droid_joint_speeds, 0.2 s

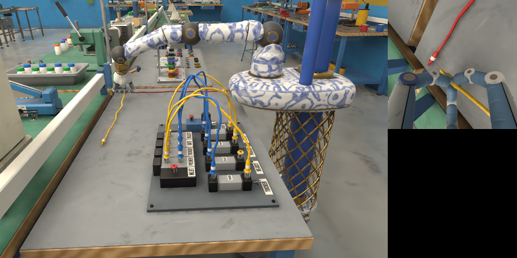R joints 6 83 11 29 -46 66 -83, 737 -168 838, 10 -52 -85, -9 84 -53, 9, tips 0 -12 130, 12 4 132, -12 6 132. Torso joints 568. Base. Camera 454 1231 1309, -5 -89 -45, -100 6 -1

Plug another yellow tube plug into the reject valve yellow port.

[0.01, -0.14, -0.01, 0.19, 0.00, -0.03, 0.05, 1.00, 0.000, 0.000, 0.000, 0.000, 0.000, 0.000, 0.006, 0.000, -0.002, 0.001, 0.000, 0.000, 0.00]
